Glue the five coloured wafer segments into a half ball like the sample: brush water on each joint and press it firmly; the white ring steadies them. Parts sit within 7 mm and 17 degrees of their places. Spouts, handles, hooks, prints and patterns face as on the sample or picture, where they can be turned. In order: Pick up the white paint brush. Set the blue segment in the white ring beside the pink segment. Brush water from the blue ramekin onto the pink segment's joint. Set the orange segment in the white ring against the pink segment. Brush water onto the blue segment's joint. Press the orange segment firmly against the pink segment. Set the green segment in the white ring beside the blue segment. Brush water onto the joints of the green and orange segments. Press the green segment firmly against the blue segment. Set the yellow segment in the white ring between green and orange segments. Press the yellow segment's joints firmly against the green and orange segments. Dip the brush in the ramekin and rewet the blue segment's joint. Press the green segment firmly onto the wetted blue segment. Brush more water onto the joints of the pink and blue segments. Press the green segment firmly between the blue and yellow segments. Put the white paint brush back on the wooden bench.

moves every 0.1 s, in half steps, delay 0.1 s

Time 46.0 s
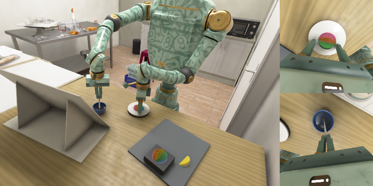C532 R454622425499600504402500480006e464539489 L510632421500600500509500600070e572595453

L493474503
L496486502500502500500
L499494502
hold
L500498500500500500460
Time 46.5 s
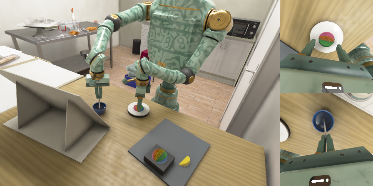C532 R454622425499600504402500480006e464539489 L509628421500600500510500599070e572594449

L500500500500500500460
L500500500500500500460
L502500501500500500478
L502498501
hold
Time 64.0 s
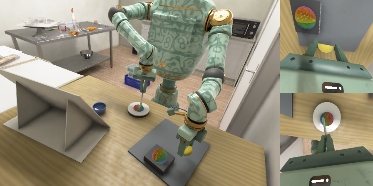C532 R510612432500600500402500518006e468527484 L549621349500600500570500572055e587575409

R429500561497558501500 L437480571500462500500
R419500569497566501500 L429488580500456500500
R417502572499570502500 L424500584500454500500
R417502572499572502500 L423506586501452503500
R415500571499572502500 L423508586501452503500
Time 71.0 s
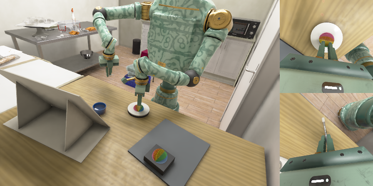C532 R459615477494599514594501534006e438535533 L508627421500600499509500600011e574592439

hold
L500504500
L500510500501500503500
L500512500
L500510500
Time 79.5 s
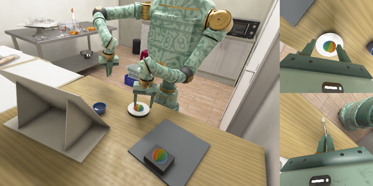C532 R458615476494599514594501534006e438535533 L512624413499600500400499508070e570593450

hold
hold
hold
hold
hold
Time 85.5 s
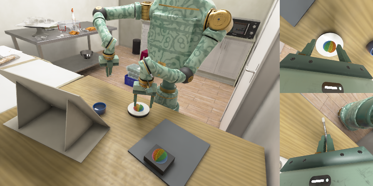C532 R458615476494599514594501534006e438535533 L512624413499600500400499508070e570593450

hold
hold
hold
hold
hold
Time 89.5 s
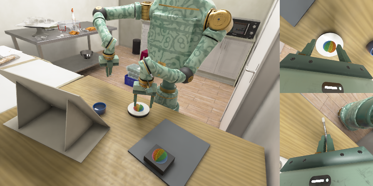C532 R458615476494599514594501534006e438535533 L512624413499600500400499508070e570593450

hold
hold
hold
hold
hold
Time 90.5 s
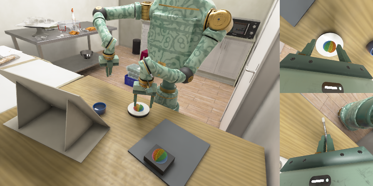C532 R458615476494599514594501534006e438535533 L512624413499600500400499508070e570593450

hold
hold
hold
hold
hold
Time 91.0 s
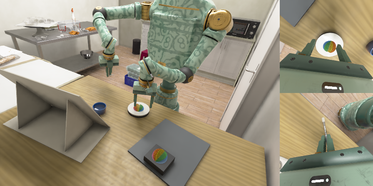C532 R458615476494599514594501534006e438535533 L512624413499600500400499508070e570593450

hold
hold
L499500502498510499500
L498500503498524499500
L497500508501542498500
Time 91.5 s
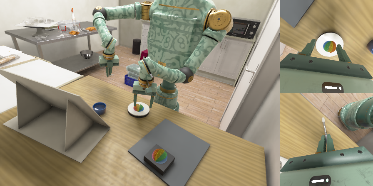C532 R458615476494599514594501534006e438535533 L512624414500600499401500517070e570593450

L495502511501558498500
L495504511500566500500
L495502511500568500500
L495502511498570499500
L494502513500570500500
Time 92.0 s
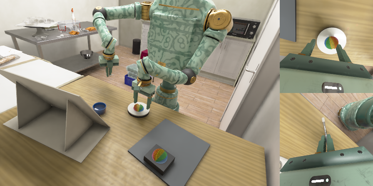C532 R459615476494599514594501534006e438535533 L511625417501600499428501569070e572593445

L494502513500570500500e510496473
L494502513500570500500
L495502511501570498500
L495502511501568498500
L495506511500560500500
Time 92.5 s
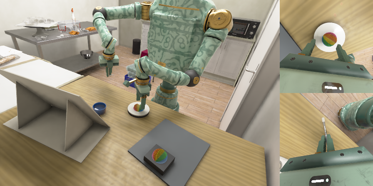C532 R459615476494599514594501534006e438535533 L509626420501600499484501599070e575592438

L496512509502548501500
L498520506502530501500
L499524502500514500500
L499522502
L501514503
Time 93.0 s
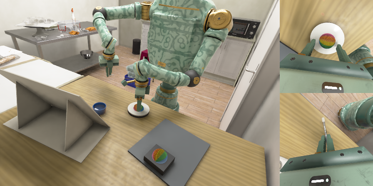C532 R459615476494599514594501534006e438535533 L508631421501600500510500600070e575592439

L502506501
hold
hold
hold
hold
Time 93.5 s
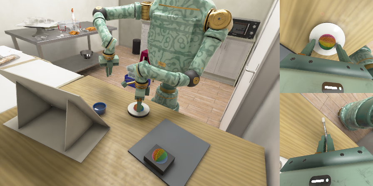C532 R458615476494599514594501534006e438535533 L508632421501600500509500600070e575593441

L500502500
L502506501
L502508501
L501510503502500501497
L501510503
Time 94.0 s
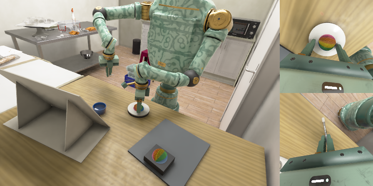C532 R459615476494599514594501534006e438535533 L508633421500600500509500600070e575593442

L502506501
L502502501499500502497
hold
hold
hold
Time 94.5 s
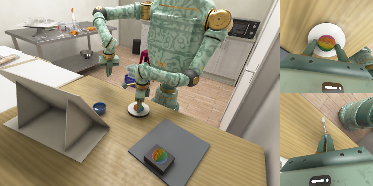C532 R459615476494599514594501534006e438535533 L508634422499600500509500600064e576594443

L503502499498500499500
hold
hold
L503502499500500500497
hold
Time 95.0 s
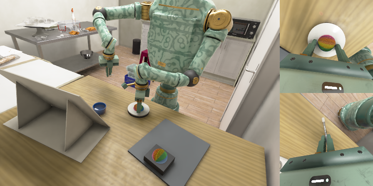C532 R458615477494599514594501534006e438535533 L508634422500600500509500600063e575594443

L501502498498500499497
hold
L501502498500500500497
hold
hold
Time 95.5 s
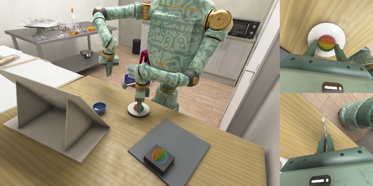C532 R459615477494599514594501534006e438535533 L508634421500600501509499600056e575594443

hold
hold
hold
hold
hold
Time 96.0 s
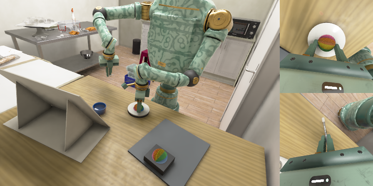C532 R459615477494599514594501534006e438535533 L508634421500600501509499600056e575594443

L502500501
L502498501
L500494500
L500490500
L500490500
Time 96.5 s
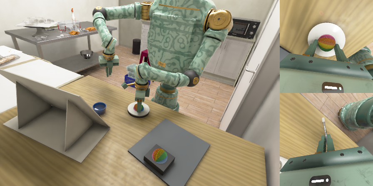C532 R459615476494599514594501534006e438535533 L508634421500600501509499600056e575594442

L502492501
hold
hold
hold
L500500500
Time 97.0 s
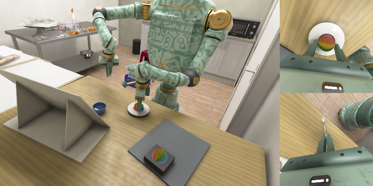C532 R458615476494599514594501534006e438535533 L508632421500600501509499600056e576593441

hold
hold
hold
hold
L500502500
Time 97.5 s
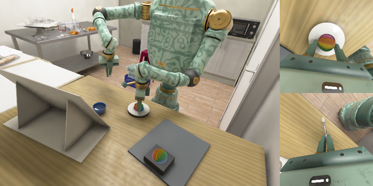C532 R458615476494599514594501534006e438535533 L508632421500600501509499600056e575593441

L500506500497500501500
L502506501
L502504501
L500504500
L500502500
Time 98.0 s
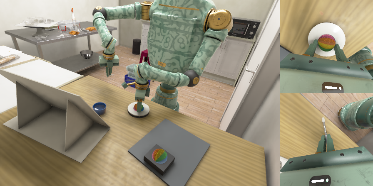C532 R459615477494599514594501534006e438535533 L508634421500600499509501600056e576594443

L500500500500500500509
hold
hold
hold
hold
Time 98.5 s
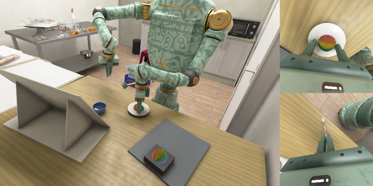C532 R459615476494599514594501534006e438535533 L508634421500600499509501600065e575594443

hold
hold
hold
L504496501500502500500
L506496502
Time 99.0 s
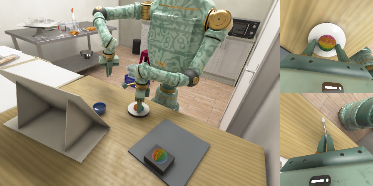C532 R458615476494599514594501534006e438535533 L509634421500600499510501600065e576594443

L504498501
hold
L500502500
L500504500500500500497
hold
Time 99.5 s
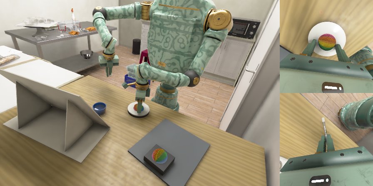C532 R458615476494599514594501534006e438535533 L509634421500600500510500600063e576594442

L502502501500500500497
hold
L502502501500500500497
hold
L502502501500500500497
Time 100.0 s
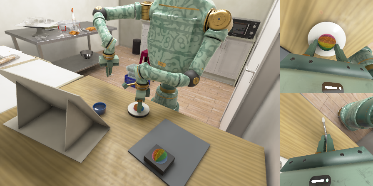C532 R458615476494599514594501534006e438535533 L509634421500600500510500600056e576594443

hold
hold
hold
hold
hold
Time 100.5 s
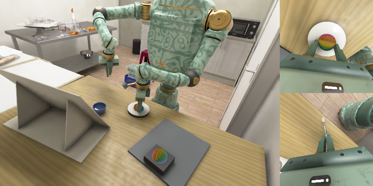C532 R459615476494599514594501534006e438535533 L509634421500600500510500600054e576594443

hold
hold
L500500500
L500498500
L502494501
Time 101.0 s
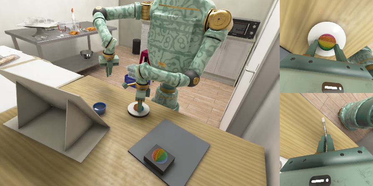C532 R459615477494599514594501534006e438535533 L509634421500600500510500600054e576594443

L502490501
L500490500
L500494500500500500497
L500496500500500500509
hold
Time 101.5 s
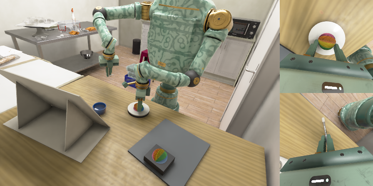C532 R458615476494599514594501534006e438535533 L509632421500600500510500600053e576594441

L500500500500500500497
L502500501500500500496
L502500501500500500509
L500500500500500500509
hold
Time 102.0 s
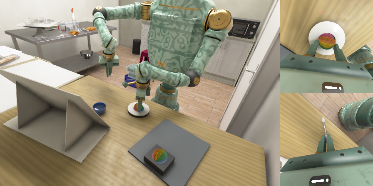C532 R458615476494599514594501534006e438535533 L509632421500600500510500600051e576594441

hold
hold
hold
L502500501
L502502501
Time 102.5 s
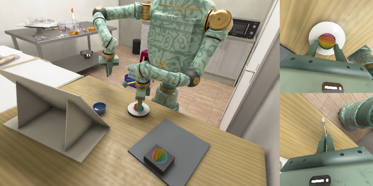C532 R459615476494599514594501534006e438535533 L509632421500600500510500600052e576594441

hold
L500504500500500500518
hold
hold
hold
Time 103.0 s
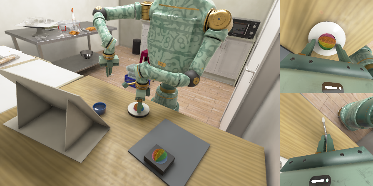C532 R458615476494599514594501534006e438535533 L509633421500600500510500600070e576594442

hold
hold
hold
hold
L497494501500492500500
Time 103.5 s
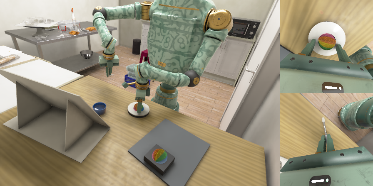C532 R458615476494599514594501534006e438535533 L509633421500600500510500600070e576594442

L494488501502482501500
L493484500502466501500
L493482500500450500500
L494488501500436500500e486500515
L499496502500428500500
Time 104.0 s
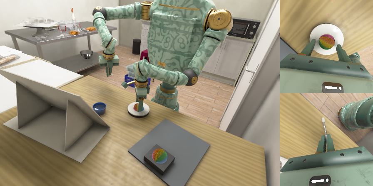C532 R458615476494599514594501534006e438535533 L507630421500600500474499596070e573593444

L502500501500424500500
L500498500500424500500
L499498502500424500500
L499500502500424500500e492498516
L500500500500424500500e501498496
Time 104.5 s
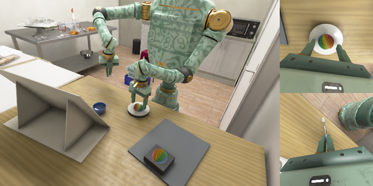C532 R458615477494599514594501534006e438535533 L507630422499600501421499562070e570594452

L501500498500424500500e499500497
L500500500500424500500e497500501
L499498502500424500500e499500497
L500498500500422500500e499500497
L500498500500422500500e498500499
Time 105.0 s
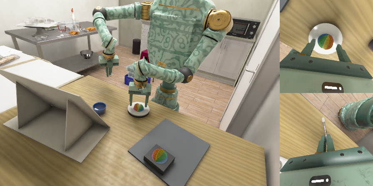C532 R458615477494599514594501534006e438535533 L507630421500600500401500489070e569594451

L500500500500424500500e498498499
L500500500500424500500e499498497
L500500500500422500500e499500497
L500498500500422500500e498500499
L500498500500424500500e498500499
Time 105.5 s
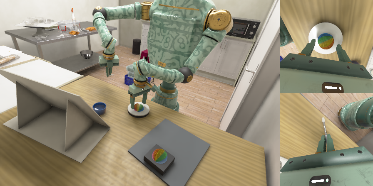C532 R459615477494599514594501534006e438535533 L507630421500600500427500431070e569594451

L499500502500426500500e501500498
L499506502500430500500e500500500
L497510501502438501500e500500500
L497510501502456501500e498500503
L497508501500474500500e499500502
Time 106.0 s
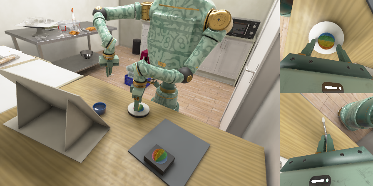C532 R458615476494599514594501534006e438535533 L506631421500600500484500401070e569593451

L499506502500488500500
hold
hold
hold
hold
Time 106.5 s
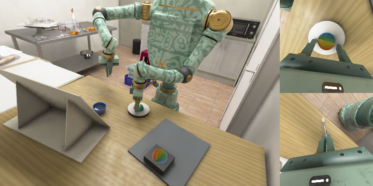C532 R458615476494599514594501534006e438535533 L506632421500600500489500401070e569594452

L502502501
L502506501
L501508503e503500499
L501508503498500499497e506500494
hold
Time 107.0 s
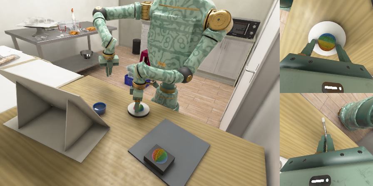C532 R458615477494599514594501534006e438535533 L506634422500600500489500401069e569594452

L500502500500500500497
hold
L500500500500500500497
hold
L500500500500500500497
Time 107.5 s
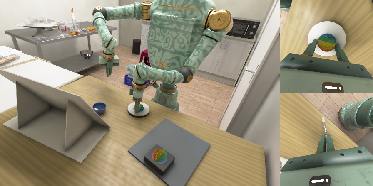C532 R459615477494599514594501534006e438535533 L506634422500600500489500401061e570594451

hold
L500500500499500502497
hold
L503500499
hold
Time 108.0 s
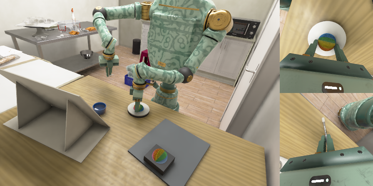C532 R459615477494599514594501534006e438535533 L506634422500600500489500401055e570594452

hold
hold
L500496500
L500494500
L500492500500500500497
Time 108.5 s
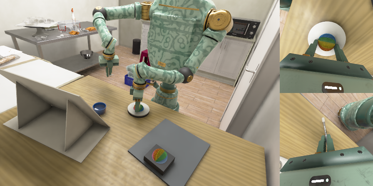C532 R458615477494599514594501534006e438535533 L506634422500600500489500401055e570594451

L500492500500500500496
L502494501
hold
hold
hold
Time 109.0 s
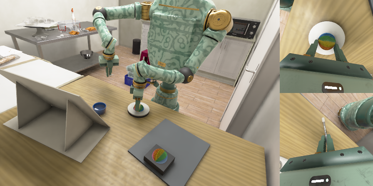C532 R458615477494599514594501534006e438535533 L506632422500600499489499401052e570594451

hold
L500500500501500498503
hold
L500502500500500500504
hold
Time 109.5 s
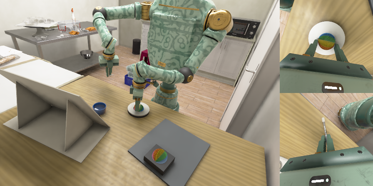C532 R458615476494599514594501534006e438535533 L506632422501600500489500401059e570593450

L501502503500500500505
L500502500
L500502500
hold
hold
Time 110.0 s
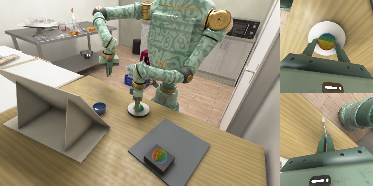C532 R458615476494599514594501534006e438535533 L506633422501600500489500401064e570593451

hold
hold
hold
L506500499500498500500
L510500499
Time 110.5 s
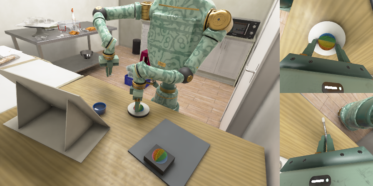C532 R458615476494599514594501534006e438535533 L506633422500600500489500401064e570593451

L512502500
L510504499500498500500
L506506499
L503504499
L502502501
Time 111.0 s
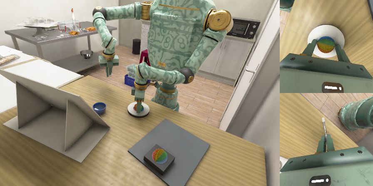C532 R459615476494599514594501534006e438535533 L508634421500600500491500400064e571594452

L502502501500500500497
hold
L500502500500500500497
hold
L501500498499500502497
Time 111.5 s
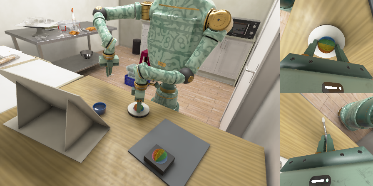C532 R459615477494599514594501534006e438535533 L508634422500600500491500400058e571594452

hold
L500502500500500500497
hold
L500502500
hold
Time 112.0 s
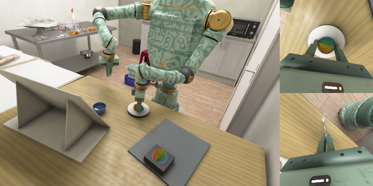C532 R459615477494599514594501534006e438535533 L508634421500600500491500400054e571595452

hold
hold
hold
hold
hold
